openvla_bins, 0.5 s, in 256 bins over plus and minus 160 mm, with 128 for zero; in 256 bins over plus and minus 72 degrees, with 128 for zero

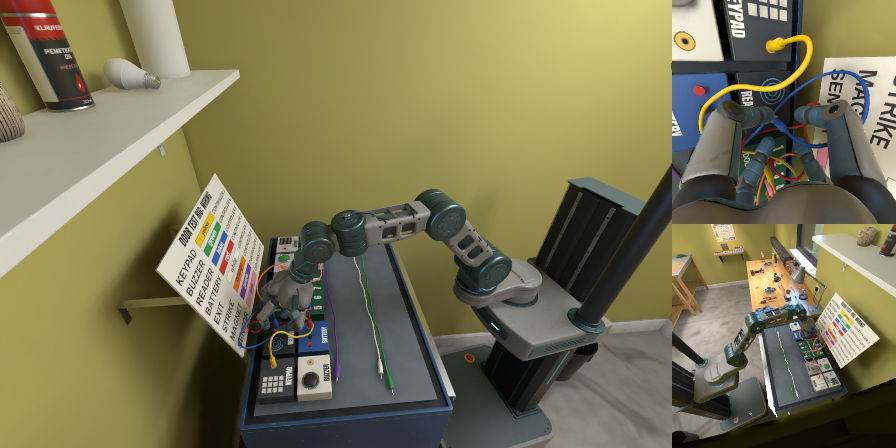R -153 241 780, -43 78 47, -70 -61 38, 43, tips 0 -31 157, 32 0 157, 0 32 158, -31 0 158. Base. Camera 1676, -1 -83 -55

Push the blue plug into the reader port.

128 133 131 128 128 128 41 128 134 128 124 128 128 128 123 128 132 128 128 128 128 128
